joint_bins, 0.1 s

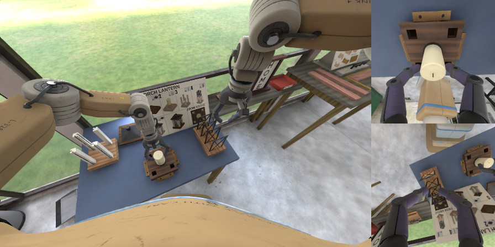R joints 111 14 -99 96 -84 19 81, 384 -140 345, 0 0 -100, 0 100 0, 19, tips 0 -18 146, 0 18 146. L joints 79 14 -113 82 -63 6 -88, 332 146 104, -21 -9 -97, 41 -91 -1, 50, tips 0 33 146, 0 -33 147. Torso joints 628. Base. Camera 91 2 709, 60 2 -80, 3 -100 0

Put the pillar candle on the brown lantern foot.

128 128 128 128 128 128 128 40 128 128 128 128 128 128 128 128 128 128 128 128 128 137 128 128 128 128 130 128 128 128 128 128
